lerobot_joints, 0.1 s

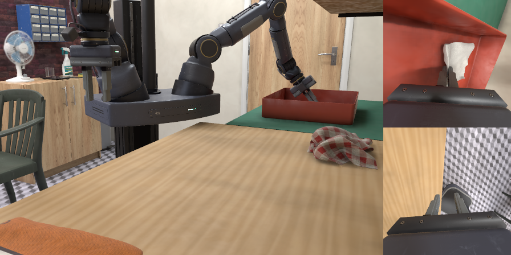R joints 8 12 -11 110 -21 53 43, 380 -352 163, 0 0 -100, -77 -64 0, 36. L joints 68 40 -31 88 88 48 -34, 198 737 27, 55 32 -77, 67 38 64, 3. Torso joints 516. Base. Camera 1215 -643 281, -81 55 -22, 56 83 0
{"right_j1.pos": 8.0, "right_j2.pos": 12.5, "right_j3.pos": -11.2, "right_j4.pos": 109.9, "right_j5.pos": -20.6, "right_j6.pos": 53.2, "right_j7.pos": 43.3, "right_grip.pos": 32, "left_j1.pos": 68.1, "left_j2.pos": 40.0, "left_j3.pos": -30.5, "left_j4.pos": 87.8, "left_j5.pos": 88.2, "left_j6.pos": 48.4, "left_j7.pos": -33.7, "left_grip.pos": 3, "t1.pos": 516.1, "forward.pos": 0.0, "left.pos": 0.0, "turn_left.pos": 0.0}

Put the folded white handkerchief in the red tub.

{"right_j1.pos": 8.0, "right_j2.pos": 12.5, "right_j3.pos": -11.2, "right_j4.pos": 109.9, "right_j5.pos": -20.6, "right_j6.pos": 53.2, "right_j7.pos": 43.3, "right_grip.pos": 32, "left_j1.pos": 67.7, "left_j2.pos": 39.3, "left_j3.pos": -30.9, "left_j4.pos": 87.8, "left_j5.pos": 87.3, "left_j6.pos": 48.4, "left_j7.pos": -32.6, "left_grip.pos": 20, "t1.pos": 516.1, "forward.pos": 0.0, "left.pos": 0.0, "turn_left.pos": 0.0}
